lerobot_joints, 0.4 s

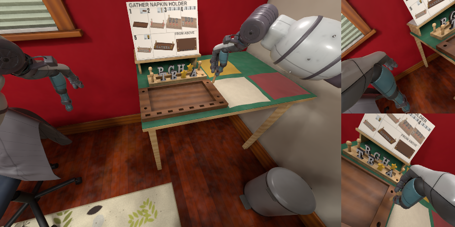R joints 102 67 -55 109 62 -75 38, 775 -383 133, 0 0 -100, 100 0 0, 12, tips 22 41 153, 30 71 154, 6 74 155. L joints 82 49 -27 120 48 -98 40, 730 279 135, 0 0 -100, -100 0 0, 119, tips 22 14 152, 30 -130 154, 6 -130 154. Torso joints 273. Base. Camera 256 -18 460, 65 -15 -75, -23 -97 0
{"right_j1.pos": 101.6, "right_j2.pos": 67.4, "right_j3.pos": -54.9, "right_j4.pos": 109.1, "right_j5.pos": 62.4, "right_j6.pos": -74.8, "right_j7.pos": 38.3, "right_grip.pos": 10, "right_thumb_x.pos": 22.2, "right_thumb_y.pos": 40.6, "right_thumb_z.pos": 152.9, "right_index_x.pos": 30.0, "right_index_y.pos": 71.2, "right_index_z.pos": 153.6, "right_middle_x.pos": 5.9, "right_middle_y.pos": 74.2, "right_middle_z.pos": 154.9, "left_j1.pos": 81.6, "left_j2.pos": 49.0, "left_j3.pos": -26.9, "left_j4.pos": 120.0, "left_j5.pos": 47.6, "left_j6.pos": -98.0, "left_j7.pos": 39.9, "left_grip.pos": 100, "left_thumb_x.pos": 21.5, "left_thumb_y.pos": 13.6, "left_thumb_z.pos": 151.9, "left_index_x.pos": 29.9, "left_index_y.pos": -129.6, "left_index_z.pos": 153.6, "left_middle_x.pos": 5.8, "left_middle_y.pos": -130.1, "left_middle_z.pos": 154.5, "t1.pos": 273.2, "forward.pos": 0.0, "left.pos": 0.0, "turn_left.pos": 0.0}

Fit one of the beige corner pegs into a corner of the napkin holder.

{"right_j1.pos": 99.1, "right_j2.pos": 73.1, "right_j3.pos": -53.4, "right_j4.pos": 116.9, "right_j5.pos": 64.1, "right_j6.pos": -74.5, "right_j7.pos": 41.6, "right_grip.pos": 0, "right_thumb_x.pos": 22.7, "right_thumb_y.pos": 60.6, "right_thumb_z.pos": 146.4, "right_index_x.pos": 29.3, "right_index_y.pos": 60.1, "right_index_z.pos": 149.4, "right_middle_x.pos": 6.7, "right_middle_y.pos": 63.9, "right_middle_z.pos": 150.5, "left_j1.pos": 81.6, "left_j2.pos": 49.0, "left_j3.pos": -26.9, "left_j4.pos": 120.0, "left_j5.pos": 47.6, "left_j6.pos": -98.1, "left_j7.pos": 39.9, "left_grip.pos": 100, "left_thumb_x.pos": 21.5, "left_thumb_y.pos": 13.6, "left_thumb_z.pos": 151.9, "left_index_x.pos": 29.9, "left_index_y.pos": -129.6, "left_index_z.pos": 153.6, "left_middle_x.pos": 5.8, "left_middle_y.pos": -130.1, "left_middle_z.pos": 154.5, "t1.pos": 273.1, "forward.pos": 0.1, "left.pos": 0.0, "turn_left.pos": 0.0}
